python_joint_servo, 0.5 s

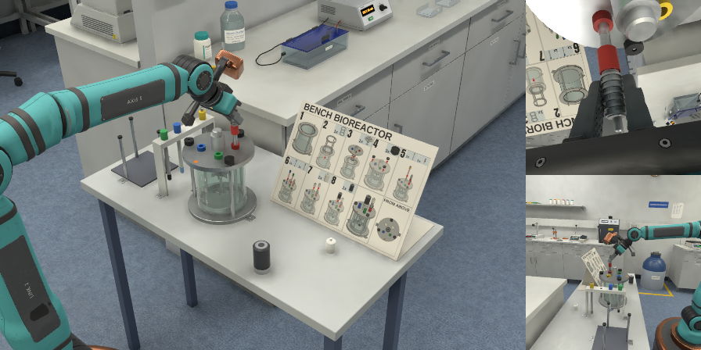R joints -19 -11 107 1 44 -1, 655 205 276, 59 22 -78, -33 94 1, 20. Camera -20 -1125 1072, 41 73 -55, 86 -51 -3
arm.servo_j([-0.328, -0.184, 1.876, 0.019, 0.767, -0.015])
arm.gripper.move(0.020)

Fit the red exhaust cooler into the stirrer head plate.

arm.servo_j([-0.331, -0.184, 1.906, 0.008, 0.733, -0.009])
arm.gripper.move(0.000)
